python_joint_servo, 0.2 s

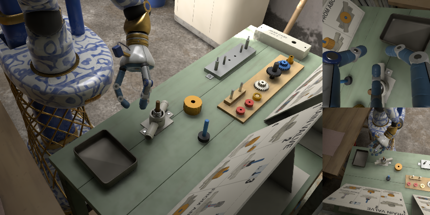R joints 26 22 69 138 -88 70 -69, 455 57 139, 63 -47 -62, -73 -8 -68, 38, tips 0 -27 146, 23 14 146, -23 13 147. Torso joints 482. Camera 937 -275 717, -53 46 -71, 63 78 3
arm.servo_j([0.447, 0.392, 1.204, 2.413, -1.531, 1.224, -1.211])
arm.gripper.move(0.038)
arm.move_thumb(0.000, -0.027, 0.146)
arm.move_index(0.023, 0.014, 0.146)
arm.move_middle(-0.023, 0.013, 0.147)
torso.move(0.482)

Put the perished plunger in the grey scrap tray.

arm.servo_j([0.318, 0.440, 1.200, 2.415, -1.580, 1.279, -1.186])
arm.gripper.move(0.039)
arm.move_thumb(0.000, -0.028, 0.146)
arm.move_index(0.024, 0.014, 0.147)
arm.move_middle(-0.024, 0.014, 0.147)
